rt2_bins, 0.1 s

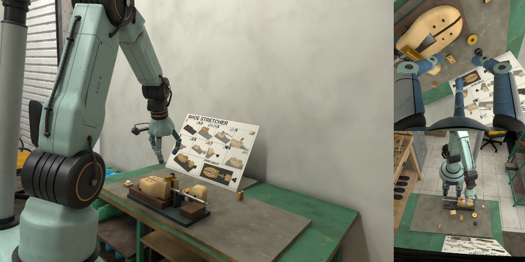R 414 177 176, 28 11 -95, 80 52 29, 61, tips 0 -45 146, 30 18 146, -31 18 146. Base. Camera -269 -555 465, 75 64 -20, 66 -75 5

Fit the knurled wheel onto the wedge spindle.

0 132 135 122 125 131 139 164 128 131 128 128 128 128 128 128 128 128 128 128
